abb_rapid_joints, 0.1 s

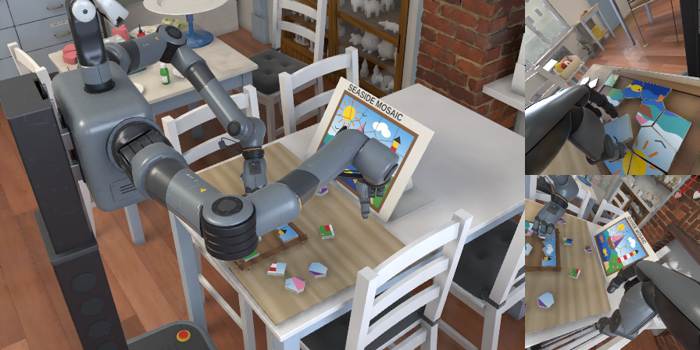R joints 14 92 -14 109 113 -57 -35, 522 -364 1015, 0 0 -100, 62 78 0, 27, tips 17 16 123, 26 76 125, 6 43 75, -13 40 67. L joints 71 50 -99 110 108 -34 -57, 408 27 792, -1 0 -100, 35 94 0, 26, tips 16 -17 123, 26 -75 125, 6 -44 66, -13 -41 59. Torso joints 680. Base. Camera -150 -1223 1903, 35 73 -59, 88 -47 -6
T_ROB_R: MoveAbsJ [14.3,92.4,-14.1,109.5,112.8,-57.0,-34.9], vmax, fine, tool0;
T_ROB_R: g_MoveTo 27.0;
T_ROB_R: Set_thumb [17.0,16.2,123.4];
T_ROB_R: Set_index [26.2,75.8,125.0];
T_ROB_R: Set_middle [5.6,43.5,74.8];
T_ROB_R: Set_ring [-13.1,40.5,66.5];
T_ROB_L: MoveAbsJ [71.4,50.5,-99.1,109.5,108.2,-33.6,-57.4], vmax, fine, tool0;
T_ROB_L: g_MoveTo 26.0;
T_ROB_L: Set_thumb [15.6,-16.8,123.3];
T_ROB_L: Set_index [26.0,-74.6,125.2];
T_ROB_L: Set_middle [5.6,-44.0,66.1];
T_ROB_L: Set_ring [-13.4,-41.3,59.0];
Set_torso [679.9];
Set_base [0.0,0.0,0.0];

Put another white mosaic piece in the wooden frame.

T_ROB_R: MoveAbsJ [14.3,92.3,-14.2,109.4,112.8,-56.9,-35.0], vmax, fine, tool0;
T_ROB_R: g_MoveTo 26.8;
T_ROB_R: Set_thumb [16.6,16.1,123.4];
T_ROB_R: Set_index [26.1,75.9,125.0];
T_ROB_R: Set_middle [5.6,43.6,74.2];
T_ROB_R: Set_ring [-13.2,40.2,66.3];
T_ROB_L: MoveAbsJ [78.2,46.2,-109.2,111.6,96.4,-19.5,-34.3], vmax, fine, tool0;
T_ROB_L: g_MoveTo 11.3;
T_ROB_L: Set_thumb [17.6,-22.8,123.3];
T_ROB_L: Set_index [26.1,-68.1,124.3];
T_ROB_L: Set_middle [5.6,-44.0,66.0];
T_ROB_L: Set_ring [-13.4,-42.3,59.1];
Set_torso [681.0];
